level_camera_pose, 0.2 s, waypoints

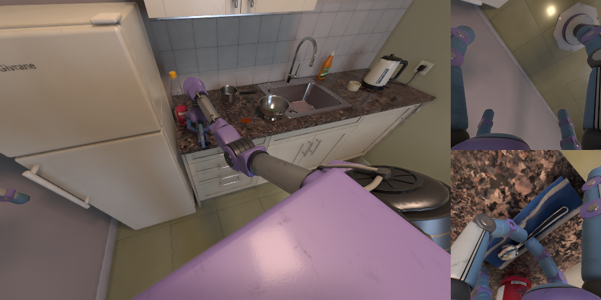R -144 602 678, 0 100 -1, -98 0 -19, 2, tips 0 -10 162, 123 0 174, 0 11 162, -130 0 171. L -563 328 87, 0 100 0, 87 0 50, 195, tips 0 110 179, 110 0 179, 0 -110 179, -110 0 179. Camera 617, 0 75 66, 100 0 0
R464651420500600499402500481002t500500500i500500500m500500500r500500500 L359582272500600500587500550195t500500500i500500500m500500500r500500500

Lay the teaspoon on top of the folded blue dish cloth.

R464651420500600499402500481010t500493501i519500486m500505500r490500492
